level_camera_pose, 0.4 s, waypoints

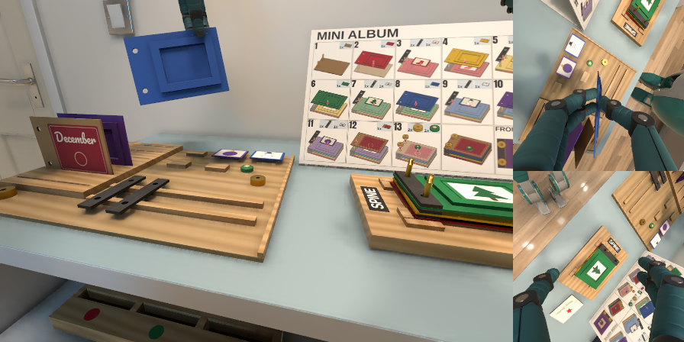R 236 -41 159, -27 92 27, -51 -38 77, 114, tips 0 -66 145, 12 65 147, -12 65 147. L -91 -77 423, 21 94 -27, 19 -30 -93, 0, tips 0 6 144, 12 -7 147, -12 -8 146. Base. Head 30 21. Camera 1019, 0 36 93, 100 0 0
R559490290473592527449462577114t500500500i500500500m500500500 L477481356521594473519470407000t500500500i500500500m500500500 B500500500 E500500

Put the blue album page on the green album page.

R546485300455582535441443557115 L504481344542582461544445429000t500485492i500518491m500517491
